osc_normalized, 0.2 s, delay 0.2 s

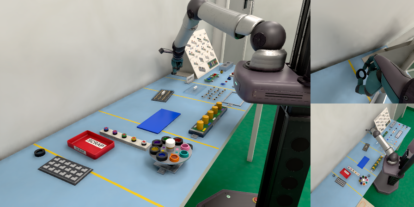R 459 -601 39, 1 -4 -100, 18 -98 4, 17, tips 17 23 107, 17 68 108, 6 43 69, -10 40 62, -21 39 56. Base. Camera 278 955 517, 18 -90 -41, -98 -19 0

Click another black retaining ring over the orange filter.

[0.058, 0.288, 0.159, -0.011, -0.003, 0.206, 0.95, 0.004, 0.012, -0.003, 0.005, -0.008, -0.005, 0.000, 0.000, -0.012, 0.000, 0.002, -0.007, -0.003, -0.001, -0.012, 0.000, 0.000, 0.000]
